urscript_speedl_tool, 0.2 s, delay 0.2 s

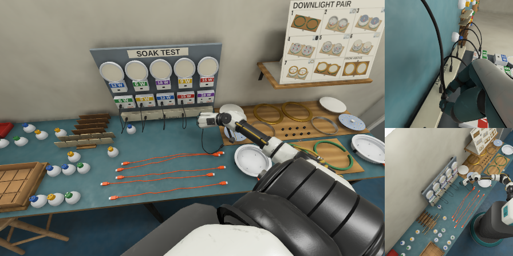R 44 625 579, -26 58 77, -95 -1 -31, 0, tips 15 38 124, 15 60 126, 7 45 62, -10 43 56, -22 42 51. Base. Head -36 50. Camera 717, 0 77 64, 100 0 0

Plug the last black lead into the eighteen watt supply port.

speedl(in_tool([-0.013, -0.019, 0.120, 0.20, -0.02, 0.15]), a=5)
rq_move(255)
set_thumb([0.000, 0.000, 0.000])
set_index([0.000, 0.000, 0.000])
set_middle([0.000, 0.000, 0.000])
set_ring([0.000, 0.000, 0.000])
set_little([0.000, 0.000, 0.000])
set_base([0.000, 0.000, 0.00])
set_head([0.00, 0.00])
